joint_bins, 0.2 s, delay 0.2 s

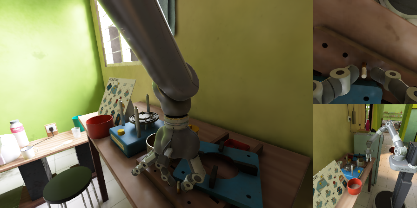R joints 61 43 37 113 -52 45 -116, 487 -255 74, 0 0 -100, -28 96 0, 16, tips 0 -21 175, 30 125 157, 0 18 178, -30 125 157. Torso joints 925. Base. Camera 233 -449 400, 67 69 -28, 70 -71 -7

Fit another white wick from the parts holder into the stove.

128 128 128 128 128 128 128 10 128 129 128 128 128 128 128 126 128 128 128 128 128 128 128 128
